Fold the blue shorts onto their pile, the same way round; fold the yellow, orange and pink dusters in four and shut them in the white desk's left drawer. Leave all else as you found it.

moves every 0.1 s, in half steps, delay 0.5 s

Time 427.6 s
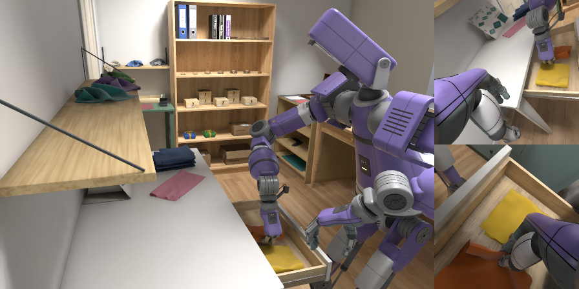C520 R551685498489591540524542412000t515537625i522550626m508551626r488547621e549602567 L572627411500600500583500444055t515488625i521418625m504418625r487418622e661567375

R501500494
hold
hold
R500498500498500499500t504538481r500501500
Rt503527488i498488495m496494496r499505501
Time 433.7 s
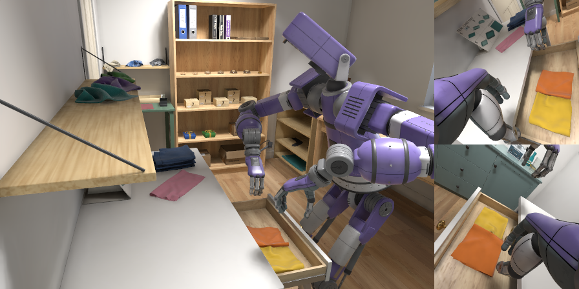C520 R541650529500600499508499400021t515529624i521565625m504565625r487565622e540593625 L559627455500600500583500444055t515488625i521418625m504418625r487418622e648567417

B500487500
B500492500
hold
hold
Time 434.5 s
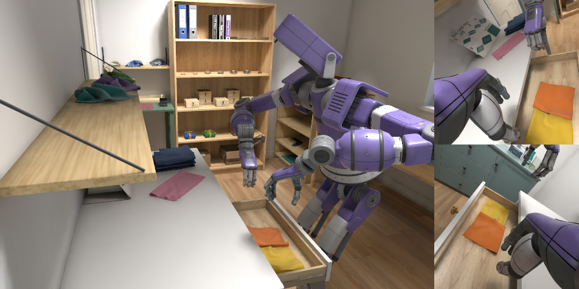C520 R536650546500600499508499400021t515529624i521565625m504565625r487565622e536593643 L555627472500600500583500444055t515488625i521418625m504418625r487418622e643567435

R436500519500510500500t500490500i500510500m500510500r500510500
R416500525500514500500t500485500i500515500m501515500r500514500
R419500525500514500500t500485500i500515500m501515500r500512500
R419500525500514500500t500490500r500510500
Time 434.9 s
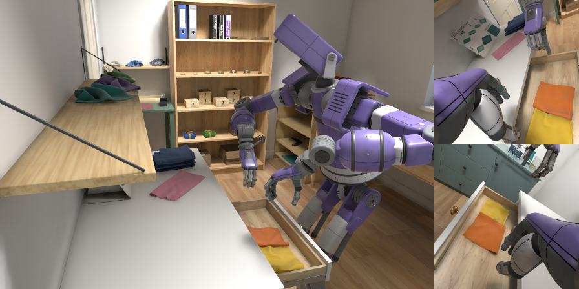C520 R536650545500600500508500400021t515529624i521565625m504565625r487565622e536593643 L555627472500600500583500444055t515488625i521418625m504418625r487418622e643567435

R419500525500514500500
R420498523500514500500
R419500525502514501500
R419500525502514501500
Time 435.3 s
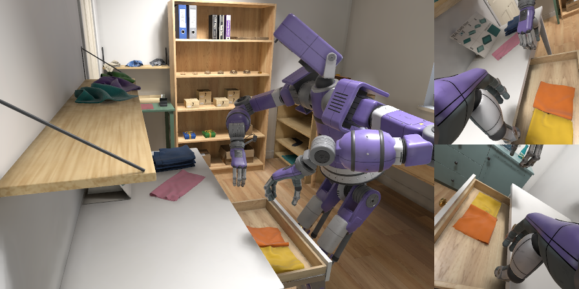C520 R522650550500600500499500400048t515515624i521579625m504579625r487578622e536590645 L555627472500600500583500444055t515488625i521418625m504418625r487418622e643567435

R421500524502512501500e491492492
R419502525499514502500e490492490
R419506525499516502500
R420510526500518500500
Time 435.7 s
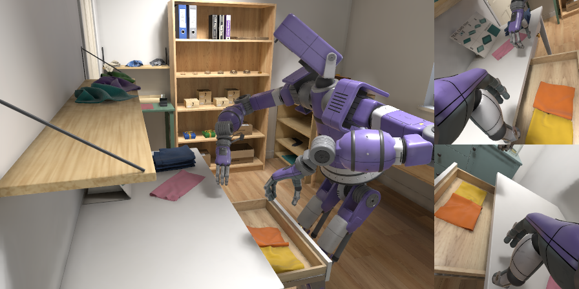C520 R507650554501600500491500400058t515510624i521583625m504583625r487583622e536589646 L555627472500600500583500444055t515488625i521418625m504418625r487418622e643567435

R423512525500518500500
R420510526502518501500
R423512525502516501500
R420512526501518503500
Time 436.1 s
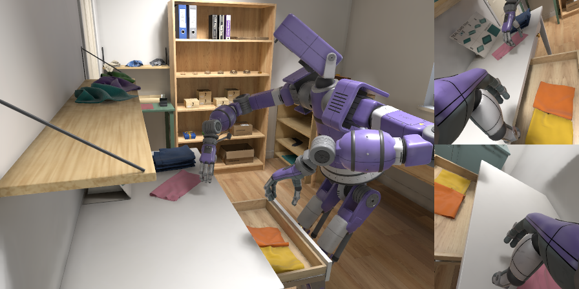C520 R491650559500600500481500402058t515510624i521583625m504583625r487583622e534587644 L555627472500600500583500444055t515488625i521418625m504418625r487418622e643567435

R421516524499518502500
R430532517500514500500
R439544513500510500500
R465536508
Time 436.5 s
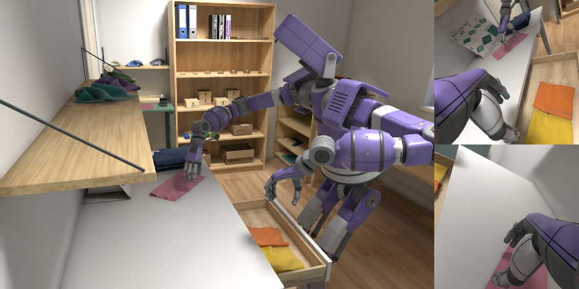C520 R475653565501600500469500405058t515510624i521583625m504583625r487583622e532589639 L555627472500600500583500444055t515488625i521418625m504418625r487418622e643567435

R486514504501502503500
hold
R502500501
hold
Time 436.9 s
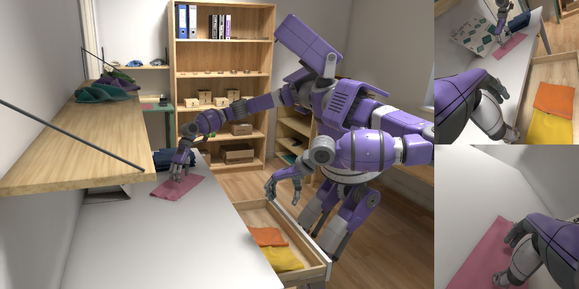C520 R460658569501600500459500409058t515510624i521583625m504584625r487583622e528591631 L555627472500600500583500444055t515488625i521418625m504418625r487418622e643567435

R500504500
R500506500
R501510498
R501510498
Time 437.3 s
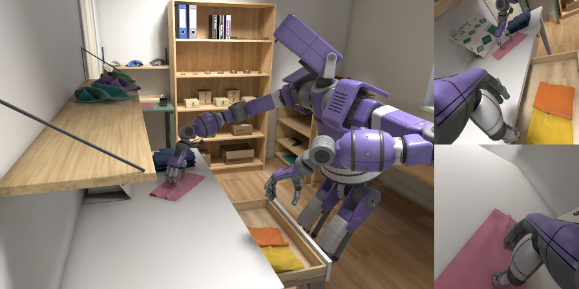C520 R457661570500600500458500409058t515510624i521583625m504584625r487583622e527593626 L555627472500600500583500444055t515488625i521418625m504418625r487418622e643567435

R500510500
R500508500
R500508500
R500508500
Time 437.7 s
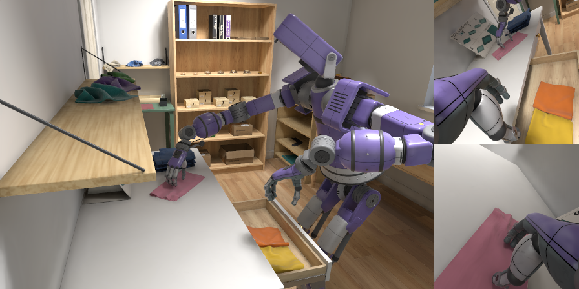C520 R457662570500600500458500409058t515510624i521583625m504584625r487583622e528593626 L555627472500600500583500444055t515488625i521418625m504418625r487418622e643567435

R499506502
hold
R500504500m499500500
R500500500
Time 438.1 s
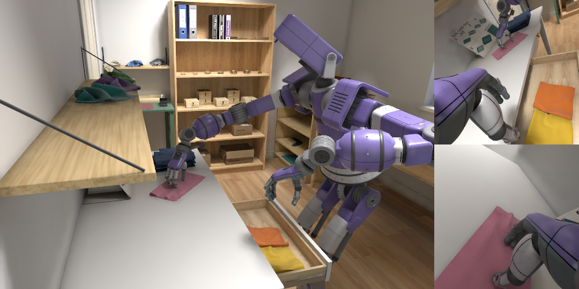C520 R457664570500600500458500409058t515510624i521583625m504584625r487583622e528595624 L555627472500600500583500444055t515488625i521418625m504418625r487418622e643567435

hold
hold
hold
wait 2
R500502500
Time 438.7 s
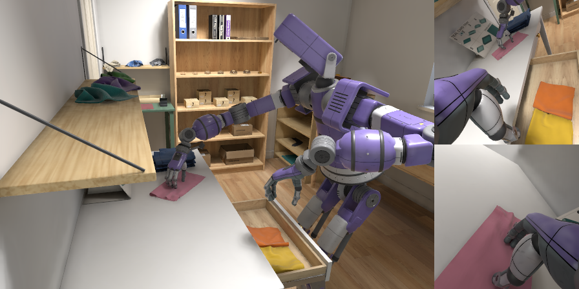C520 R457664570500600500458500409058t515510624i521583625m504583625r487583622e528595624 L555627472500600500583500444055t515488625i521418625m504418625r487418622e643567435

R500504500
R500506500
R500508500m501500501
hold
hold
Rt499501500m500501501
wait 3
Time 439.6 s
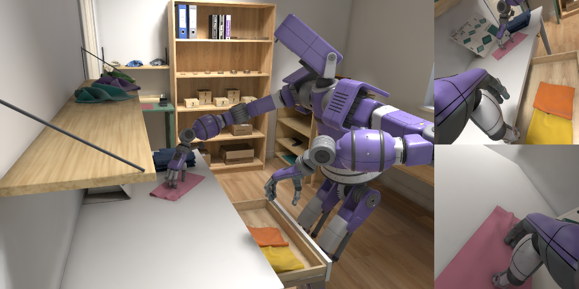C520 R457664570499600500457499410058t515510624i521583625m504582625r487583622e528595624 L555627472500600500583500444055t515488625i521418625m504418625r487418622e643567435

Rt499504500i500496500m500497500r500497500
Rt500506500i500494500m500495500r500495500
hold
Ri500495500m500495500r500495500
Rt500505500i500495500m500495500r500495500
Rm500495500r500494500
Rt500505500i500496500m500495500r500494500
Rt500505500i500496500m500495500r500494500
Rt500505500i500496500m500496500r500494500
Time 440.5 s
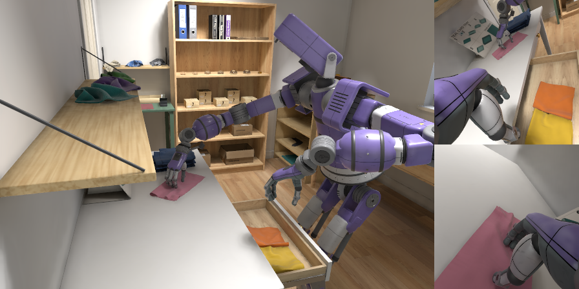C520 R457664570499600500457500410051t515513624i521578625m504579625r487579622e528595624 L555627472500600500583500444055t515488625i521418625m504418625r487418622e643567435

R502506501t500505500i500496500m500496500r500494500
Rt500505500i500496500m500496500r500494500
Rt500506500i500496500m500496500r500494500
R503508499t500506500i500496500m500496500r500494500
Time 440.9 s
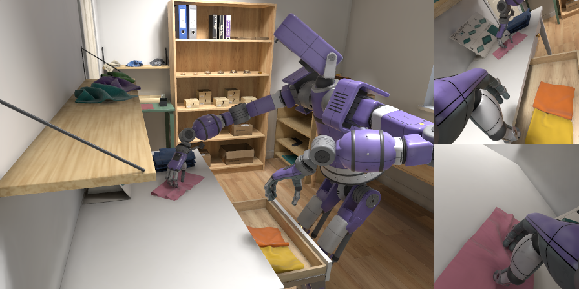C520 R457664570500600500457500409044t515515624i521574625m504574625r487573622e528595624 L555627472500600500583500444055t515488625i521418625m504418625r487418622e643567435

Rt500506500i500496500m500496500r500494500
Rt501506500i500496500m500496500r500494500
Rt501507500i500496500m500496500r500494499
Rt501507500i500496500m500496500r500494499
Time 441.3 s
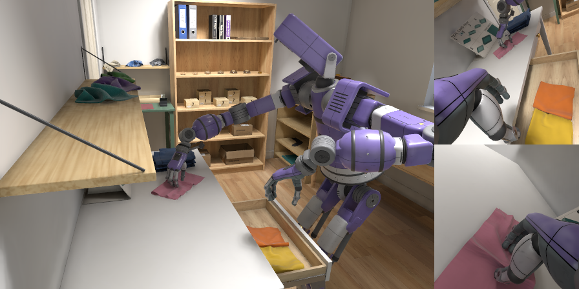C520 R457664570500600500457500409036t515518624i521569625m504569625r487566622e528595624 L555627472500600500583500444055t515488625i521418625m504418625r487418622e643567435

Rt501507499i500496500m500496500r500494500
R500506500t501508499i500495500m500495500r500495500
Ri500495500m500495500r500495500
Rt500506500i500495500m500495500r500496500
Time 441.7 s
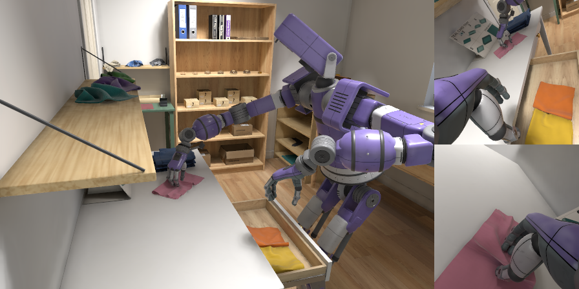C520 R457664570500600500457500410026t514522625i521564625m504564625r487557622e528595624 L555627472500600500583500444055t515488625i521418625m504418625r487418622e643567435

R503508499t500505500i500494500m500495500
Rt500505500i500494500m500495500
Rt500505500i500494500m500495500
Rt500506500i500494499m500495500
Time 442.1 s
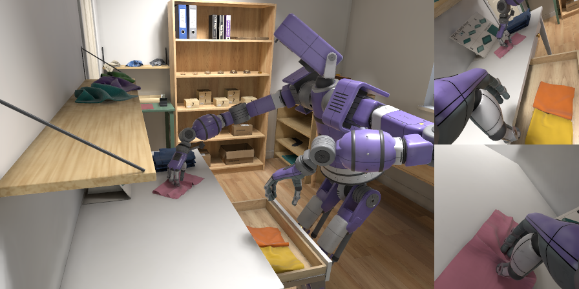C520 R457664570500600500458500409016t515528624i521560626m504559625r487551622e528595624 L555627472500600500583500444055t515488625i521418625m504418625r487418622e643567435

Rt500507500i500493499m500494500
Rt501505499i500496499m500498499
Rt502520493i499488495m500494496
Rt504533486i497481491m501489494
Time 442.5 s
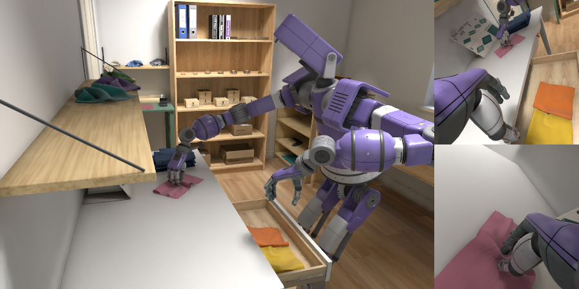C520 R457664569499600500457499409006t515533624i521554626m504554625r487547622e528595624 L555627472500600500583500444055t515488625i521418625m504418625r487418622e643567435

Rt505540480i497477488m501487493
R502508501t505539481
hold
hold
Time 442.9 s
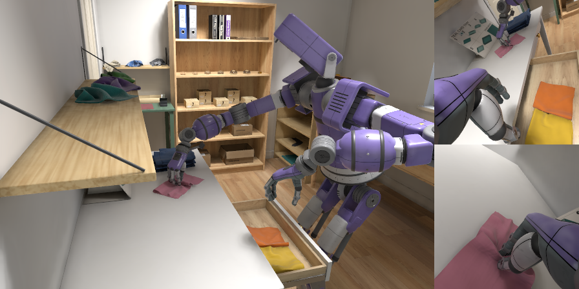C520 R457664569499600500458499409003t515533626i522551626m504551626r487547622e528595624 L555627472500600500583500444055t515488625i521418625m504418625r487418622e643567435

hold
hold
hold
hold
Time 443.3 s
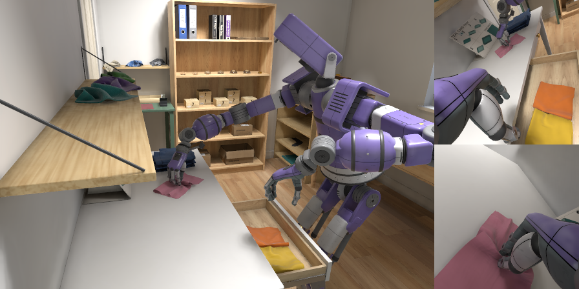C520 R457664570499600500457500410000t515536625i521550626m506551626r487547622e528595624 L555627472500600500583500444055t515488625i521418625m504418625r487418622e643567435

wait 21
R500496500
R503492499501500498500
R503488499
R502484501
R500482500
R500480500
R501474498
R503468499
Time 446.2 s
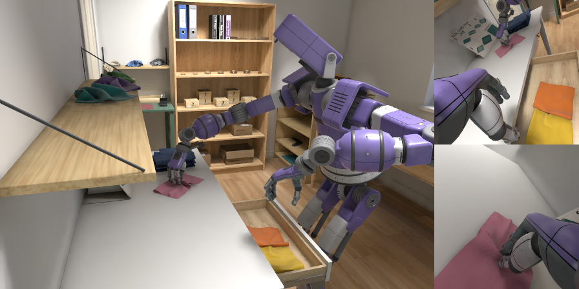C520 R457663570500600500457500410000t515536625i521550626m506552626r487547622e528594625 L555627472500600500583500444055t515488625i521418625m504418625r487418622e643567435

R504464498
R504464498
R503462499
R503466499
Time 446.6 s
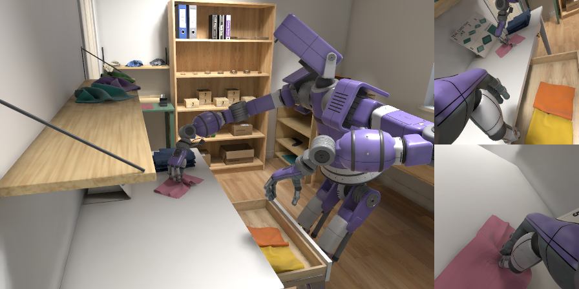C520 R457659570500600500457500410000t515536625i521550626m506552626r487547622e528593626 L555627472500600500583500444055t515488625i521418625m504418625r487418622e643567435

R503478499
hold
hold
hold
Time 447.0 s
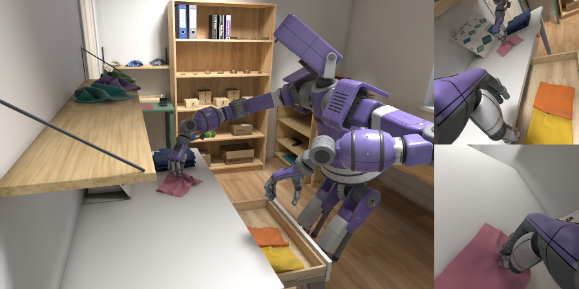C520 R458651569500600500457500410000t515536625i521550626m506552626r487547622e527589630 L555627472500600500583500444055t515488625i521418625m504418625r487418622e643567435

hold
R504478500
R510456499498498499500
R510442499e500470521
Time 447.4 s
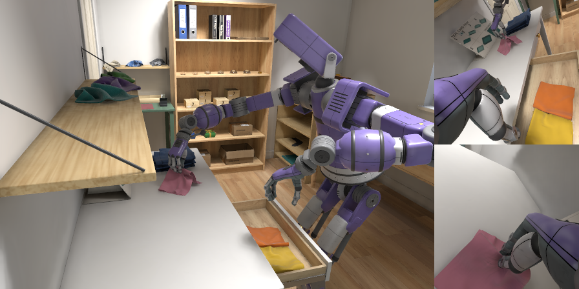C520 R458648569500600500457500410000t515536625i521550626m506552626r487547622e527588631 L555627472500600500583500444055t515488625i521418625m504418625r487418622e643567435

R514446499501498498500
R522448499500494500500
R532454497500492500500
R536456498500490500500
R539460497501488498500
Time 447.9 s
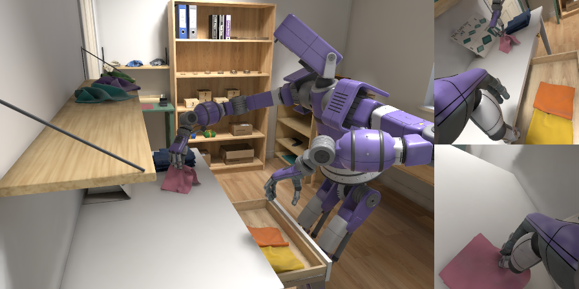C520 R459642569500600500458500409000t515536625i521550626m506552626r487547622e528586633 L555627472500600500583500444055t515488625i521418625m504418625r487418622e643567435

R545472494499484497500
R551486492498480499500
R555496493500476500500
R554496494500476500500
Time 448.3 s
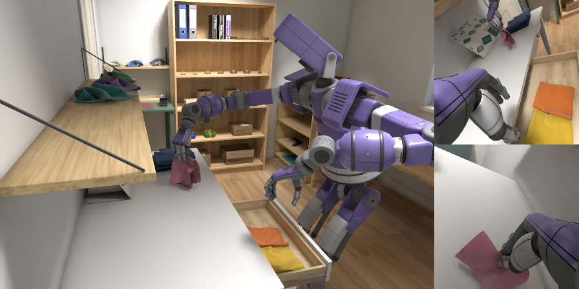C520 R464632569500600500462500408000t515536625i521550626m506552626r487547622e528581637 L555627472500600500583500444055t515488625i521418625m504418625r487418622e643567435

R556498495499476497500
R554500499499480497500e513494521
R556502503500482500500
R556502507500484500500
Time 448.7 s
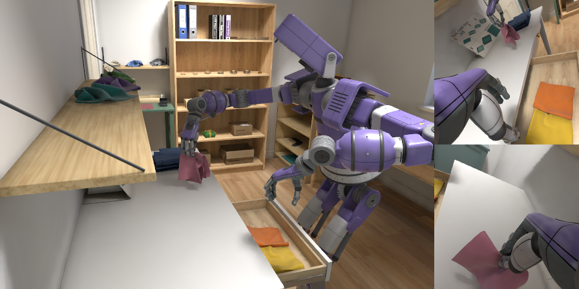C520 R475627567500600500475500403000t515536625i521550626m506552626r487547622e531580643 L555627472500600500583500444055t515488625i521418625m504418625r487418622e643567435

R558504508500484500500
R554502506500486500500
R557504505501484498500
R559504506499484497500
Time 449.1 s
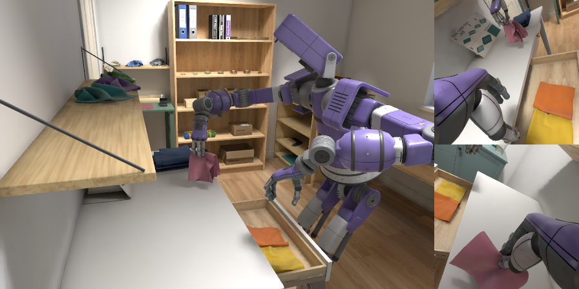C520 R485627567501600500488500401000t515536625i521550626m506552626r487547622e533580646 L555627472500600500583500444055t515488625i521418625m504418625r487418622e643567435

R556502507498484499500
R557504505500486500500
R555506504503486499500
R554512506503486499500
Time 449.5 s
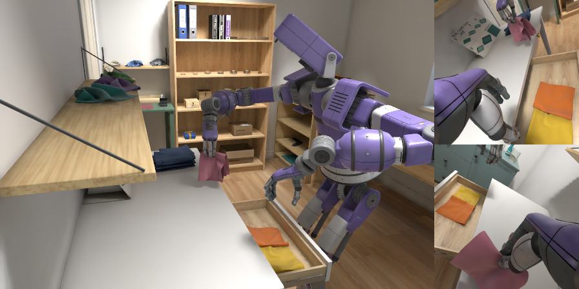C520 R498628568500600500501500400000t515536625i521550626m506552626r487547622e537579652 L555627472500600500583500444055t515488625i521418625m504418625r487418622e643567435

R552518507504486500500
R552524507504488500500
R550526506507490500500e507498508
R551530504507490500500
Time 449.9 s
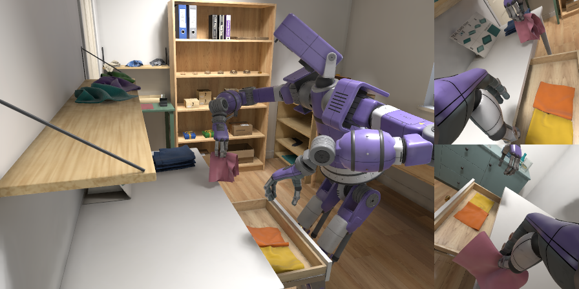C520 R510628569500600500511500401000t515536625i521550626m506552626r487547622e541579656 L555627472500600500583500444055t515488625i521418625m504418625r487418622e643567435

R545534503506490501500
R539540500506492501500
R533544498506494501500
R530544496506496501500
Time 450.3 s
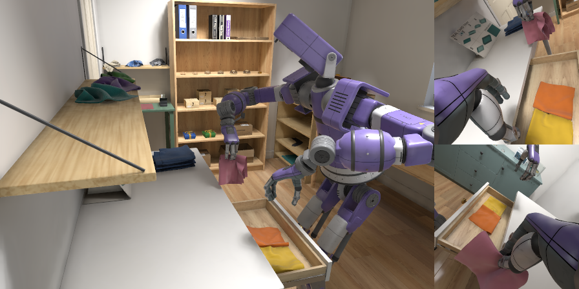C520 R520633571500600504520504402000t515536625i521550626m506552626r487547622e544579659 L555627472500600500583500444055t515488625i521418625m504418625r487418622e643567435

R517530498
R507512500500498500500
hold
hold
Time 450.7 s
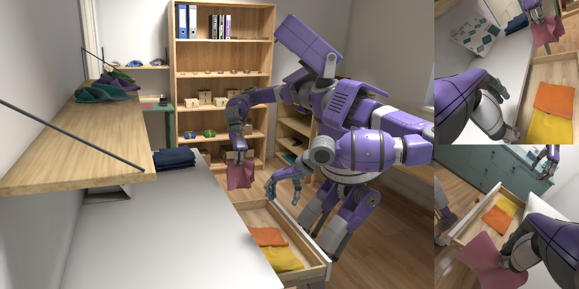C520 R528639571499600508525508403000t515536625i521550626m506552626r487547622e544581659 L555627472500600500583500444055t515488625i521418625m504418625r487418622e643567435

hold
hold
hold
hold
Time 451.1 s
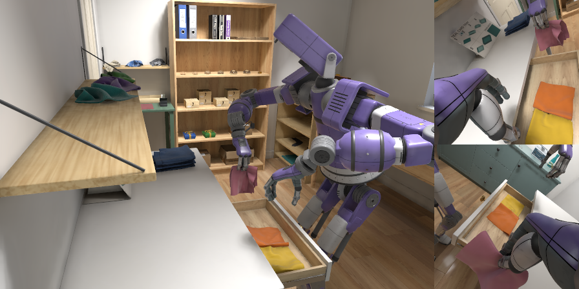C520 R531644571498600510526510404000t515536625i521550626m506552626r487547622e544583658 L555627472500600500583500444055t515488625i521418625m504418625r487418622e643567435

hold
hold
hold
hold
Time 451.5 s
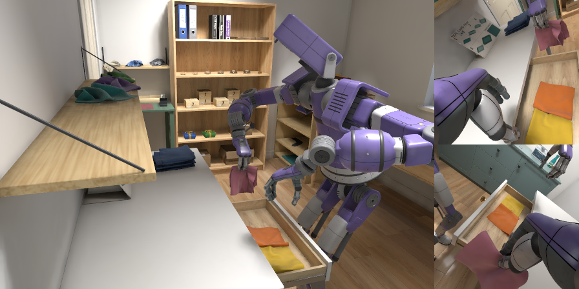C520 R531644571498600509527510404000t515536625i521550626m506552626r487547622e544583658 L555627472500600500583500444055t515488625i521418625m504418625r487418622e643567435

R503512488502500501500
R506526478503500502500
R507534472503500502500
R507534472503500502500
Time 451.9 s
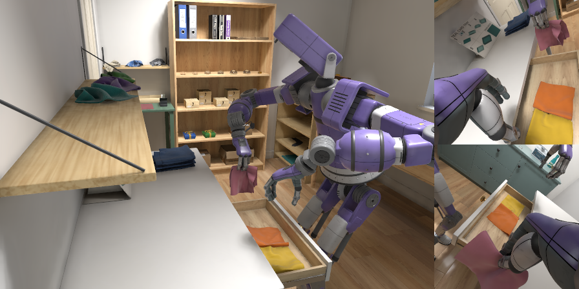C520 R531644571498600509526510404000t515536625i521550626m506552626r487547622e544583658 L555627472500600500583500444055t515488625i521418625m504418625r487418622e643567435

R507530472503500502500
R508526470503500502500
R508522470503500502500
R509522473506500501500
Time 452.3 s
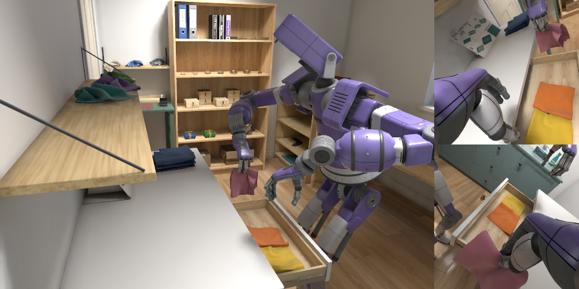C520 R532649567497599511526512404000t515536625i521550626m506552626r487547622e542586655 L555627472500600500583500444055t515488625i521418625m504418625r487418622e643567435

R508522470
R510522467503500502500e483516462
R510520467503500502500
R510520467506500501500
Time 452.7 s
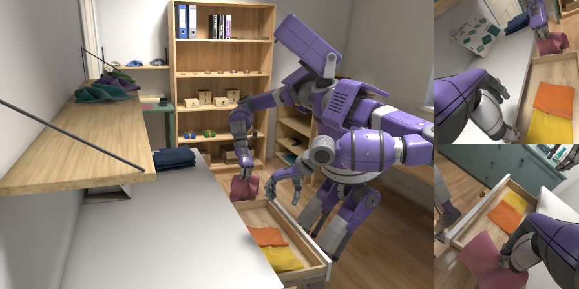C520 R533654561496599514526514405000t515536625i521550626m506552626r487547622e539591649 L555627472500600500583500444055t515488625i521418625m504418625r487418622e643567435

R509520468
R508522470503500502500
R508520470503500502500
R507522472505500503500
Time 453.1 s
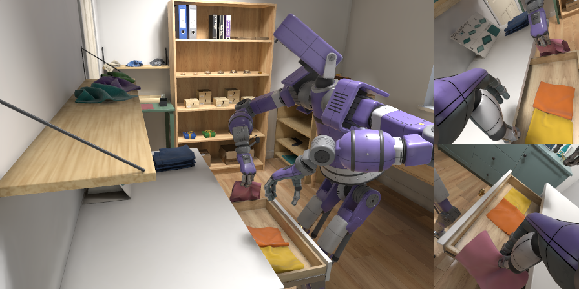C520 R535659555495598517526518405000t515536625i521550626m506552626r487547622e536595642 L555627472500600500583500444055t515488625i521418625m504418625r487418622e643567435

R507520472506500501500
R509520473
R506512482502500501500
hold
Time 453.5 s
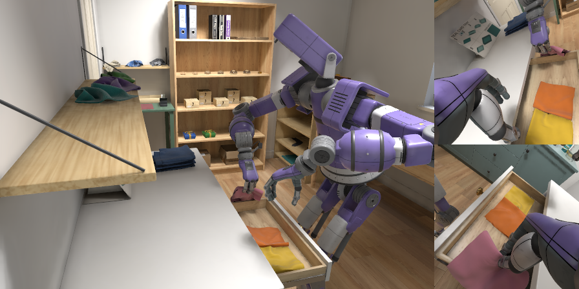C520 R537663549495598521526521406000t515536625i521550626m506552626r487547622e534599634 L555627472500600500583500444055t515488625i521418625m504418625r487418622e643567435

hold
hold
hold
hold
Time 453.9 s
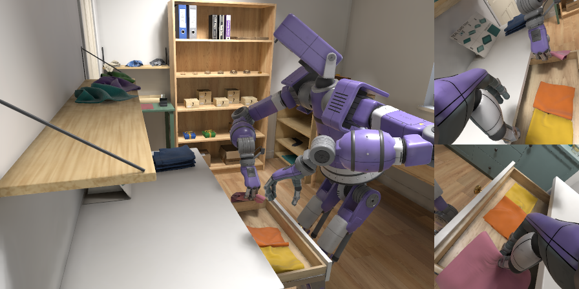C520 R538667544494597524525524406000t515536625i521550626m506552626r487547622e533602627 L555627471500600500583500444055t515488625i521418625m504418625r487418622e643567435

hold
R505510487502500501500
R508520474506500501500
R510524467508500502500
R510524467508500502500
R512524468508500502500
R511524469508498502500
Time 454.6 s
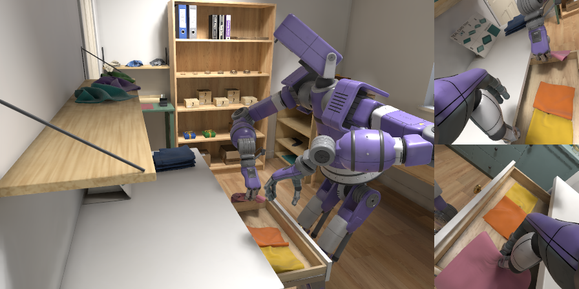C520 R538667544494597524525524406000t515536625i521550626m506552626r487547622e533602627 L555627472500600500583500444055t515488625i521418625m504418625r487418622e643567435

R509524468505498503500
R508524470505500503500
R509524473506500501500
R509524473506500501500
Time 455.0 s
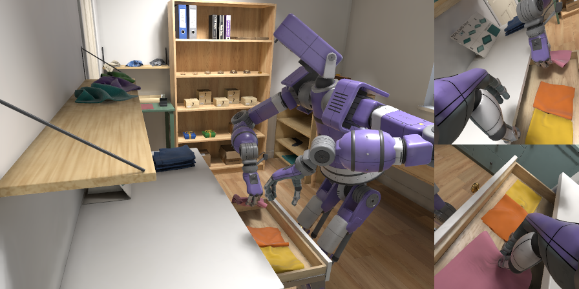C520 R540671538492596528525529408000t515536625i521550626m506552626r487547622e532605619 L555627471500600500583500444055t515488625i521418625m504418625r487418622e643567435

R507524472505500503500
R507522472505500503500
R507518476505500503500
R507514481504500500500
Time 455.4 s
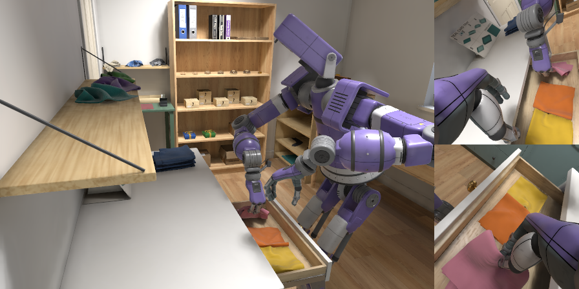C520 R542676532491594533525534409000t515536625i521550626m506552626r487547622e533609610 L555627472500600500583500444055t515488625i521418625m504418625r487418622e643567435

R506514482
R506512482502500501500
R506512482503500502500
R505510484503500502500
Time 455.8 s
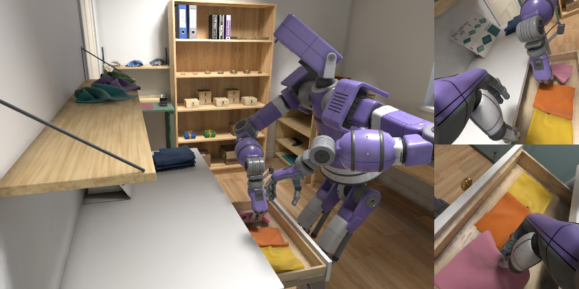C520 R543681526490592537524539411000t515536625i521550626m506552626r487547622e535611600 L555627472500600500583500444055t515488625i521418625m504418625r487418622e643567435

R502508489
hold
R500500500
hold
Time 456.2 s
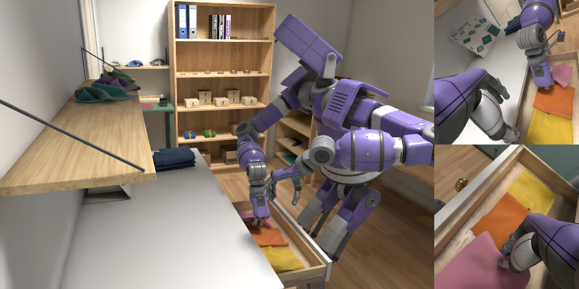C520 R544684523489591539524541412000t515536625i521550626m506552626r487547622e536612596 L555627472500600500583500444055t515488625i521418625m504418625r487418622e643567435

R499498502
R498490511497500501500e491490516
R495480520495500501500
R494476527492500502500
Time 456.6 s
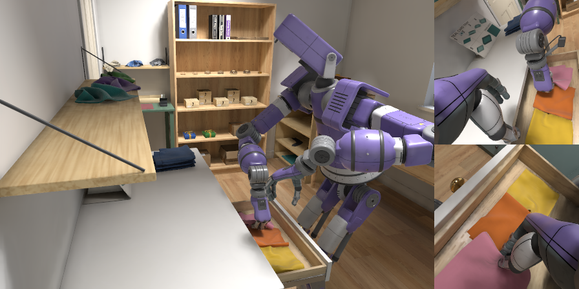C520 R545685521489591541524542413000t515536625i521550626m506552626r487547622e537613593 L555627472500600500583500444055t515488625i521418625m504418625r487418622e643567435

R496476528492500502500
R495474529492500502500
R495472529491500504500
R494472531491500504500
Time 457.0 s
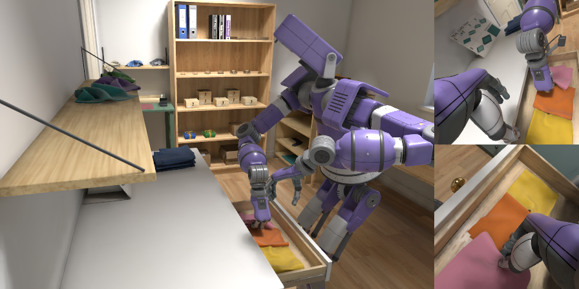C520 R545684521488591540524542412000t515536625i521550626m506552626r487547622e536613594 L555627471500600500583500444055t515488625i521418625m504418625r487418622e643567435

R495472529491498504500
R493472528491498504500
R493472528491500504500
R495470529491500504500
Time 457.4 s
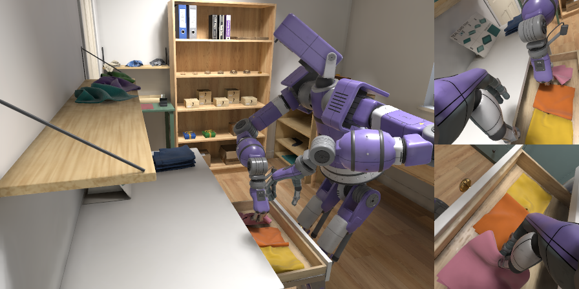C520 R543679527487593534523536410000t515536625i521550626m506552626r487547622e534610606 L555627472500600500583500444055t515488625i521418625m504418625r487418622e643567435

R496470528490498506500
R496468528488498505500
R495468529488498505500
R496468530490498506500
